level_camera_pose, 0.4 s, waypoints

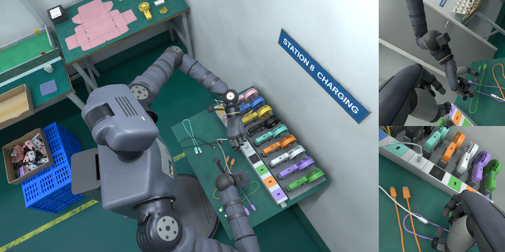R 61 1161 292, -18 98 4, 90 15 40, 10, tips 18 29 107, 18 65 108, 6 43 74, -10 40 66, -22 39 60. L 77 1026 407, 28 83 -47, 20 43 88, 8, tips 15 -31 124, 15 -63 126, 7 -44 74, -10 -41 66, -22 -39 59. Base. Camera 1224, -12 88 45, 99 14 0
R515790323482598504590515540010t500500500i500500500m500500500r500500500l500500500 L519757352528583453520543588008t500500500i500500500m500500500r500500500l500500500 B500500500

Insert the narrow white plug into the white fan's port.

R514797323500600498593501536010t500500499 L514749346527574439540549577008t500501500l501500499
